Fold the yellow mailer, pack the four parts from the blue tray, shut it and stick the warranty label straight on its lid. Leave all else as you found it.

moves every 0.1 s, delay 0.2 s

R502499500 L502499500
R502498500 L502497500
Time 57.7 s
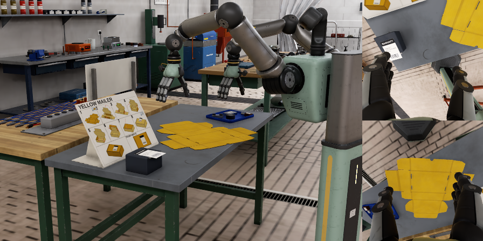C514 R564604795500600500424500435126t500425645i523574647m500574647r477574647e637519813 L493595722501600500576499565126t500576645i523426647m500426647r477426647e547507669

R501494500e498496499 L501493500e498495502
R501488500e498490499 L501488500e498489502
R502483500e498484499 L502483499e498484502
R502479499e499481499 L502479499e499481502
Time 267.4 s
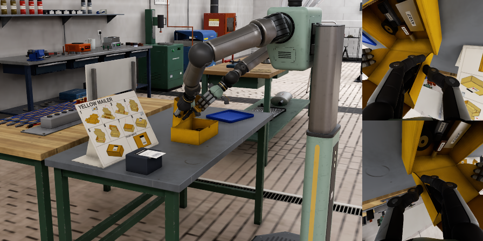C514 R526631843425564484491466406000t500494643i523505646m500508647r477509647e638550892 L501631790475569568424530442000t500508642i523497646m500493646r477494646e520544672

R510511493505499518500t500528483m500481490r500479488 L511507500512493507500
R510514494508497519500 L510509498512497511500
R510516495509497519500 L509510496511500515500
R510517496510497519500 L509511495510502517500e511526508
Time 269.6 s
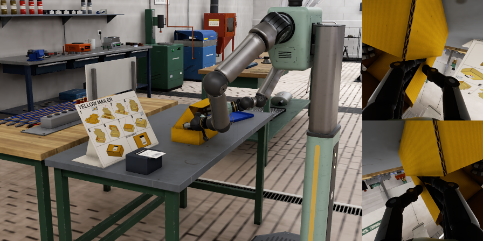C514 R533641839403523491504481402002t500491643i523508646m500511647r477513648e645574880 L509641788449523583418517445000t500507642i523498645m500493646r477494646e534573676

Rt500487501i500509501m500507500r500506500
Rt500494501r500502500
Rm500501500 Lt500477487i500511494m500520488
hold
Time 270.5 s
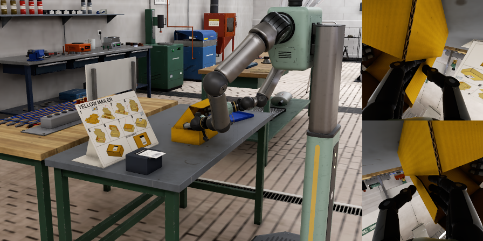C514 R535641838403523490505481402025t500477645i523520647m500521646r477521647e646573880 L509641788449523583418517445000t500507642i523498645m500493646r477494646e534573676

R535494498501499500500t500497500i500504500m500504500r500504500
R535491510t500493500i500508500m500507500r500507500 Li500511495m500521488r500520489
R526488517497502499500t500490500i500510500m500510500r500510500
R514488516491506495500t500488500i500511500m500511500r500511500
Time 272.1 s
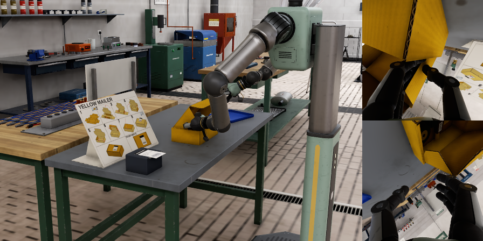C514 R548623853418557506454441434059t500461645i523537647m500537647r477537647e662549893 L509641788449523583418517445000t500507642i523498645m500493646r477494646e534573676

R491483502487511491500 Lt500478489m500522487r500521488
R490483499487511491500
R489483497486510491500
R489482495486510491500e470486503
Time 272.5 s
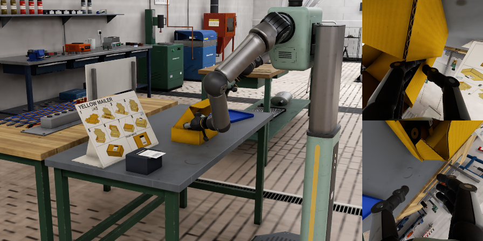C514 R544617854426567506439437453059t500461645i523537647m500537647r477537647e658544895 L509641788449523583418517445000t500507643i523498645m500493646r477494646e534573676

R488481493486510491500e466486501
R488481490486511491500e466490499
R488480489486511490500
R488479490487510490500
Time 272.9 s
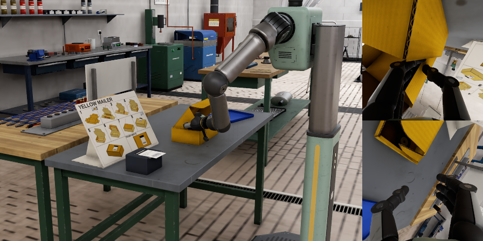C514 R538609852436576501426438476059t500461645i523537647m500537647r477537647e647539896 L509641788449523583418517445000t500507643i523498645m500493646r477494646e534573675

R487480489487511491500
R488482488487511491500
R488484486486510491500
R489487483486510491500
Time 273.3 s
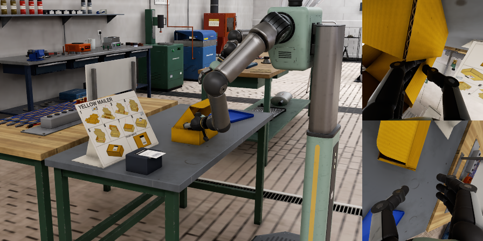C514 R532600846448585493415448504059t500461645i523537647m500537647r477537647e630534894 L509641788449523583418517445000t500507643i523498645m500493646r477494646e534573676

R490492479488509492500
R491499474490508494500
R493505470492506495500
R495510466493505495500e475506487 Lt500479489m500523486r500521487
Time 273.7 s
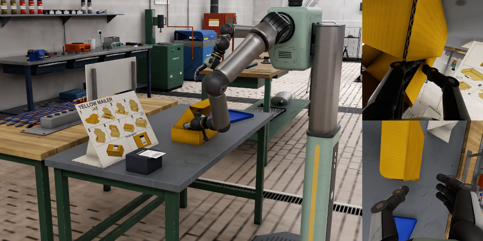C514 R528597837456589484411461525059t500461645i523537647m500537647r477537647e619533890 L509641788449523583418517445000t500507643i523498645m500493646r477494646e534573676

R495513462493506495500e475508486
R495514462492506496500e477513484
R495515463492506495500e479514484
R495515463492506495500e479513483
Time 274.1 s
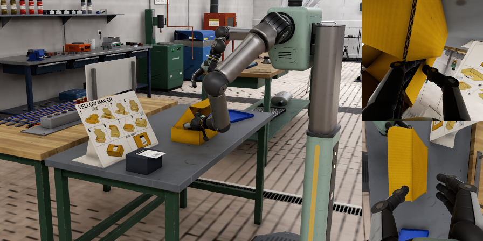C514 R525602821462590477411471536059t500461645i523537647m500537647r477537647e609537884 L509641788449523583418517445000t500507643i523498645m500493646r477494646e534573675

R497511471494504497500
R499504486497502499500
hold
hold
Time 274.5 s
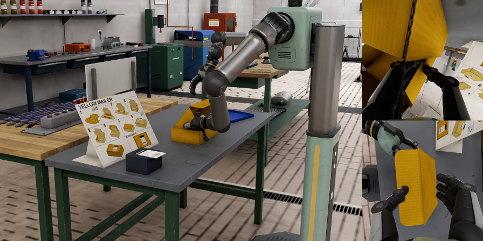C514 R523607810465589472413479544059t500461645i523537647m500537647r477537647e603541879 L509641788449523583418517445000t500507643i523498645m500493646r477493646e534573675

hold
hold
R501508499502500493500
R501516498503500485500 Li500510495m500523485r500522486
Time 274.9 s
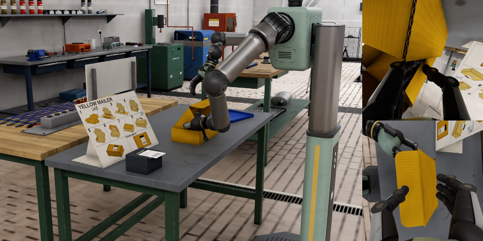C514 R523607810465589472413480544059t500461645i523537647m500537647r477537647e603541879 L509641788449523583418517445000t500507643i523498645m500493646r477494646e534573675

R500519497503500482500
R500519497503500483500e470491473
R501517498503500486500e472484475
R501513500503500489500e479485479 Lt500484493i500507496m500518490r500517490
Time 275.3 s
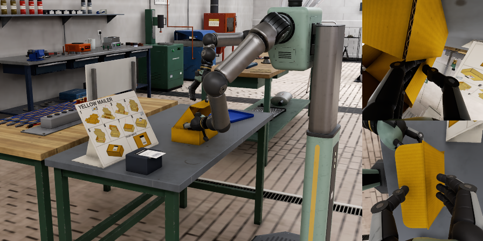C514 R523614809484596475410497544059t500461645i523537647m500537647r477537647e594540872 L509641788449523583418517445000t500507643i523498645m500493646r477494646e534573675

R501507501e487493487 Lt500495498i500503499m500507497r500506497
Lt500501500i500499500m500499500r500499500
hold
R502499501 Lt500501500
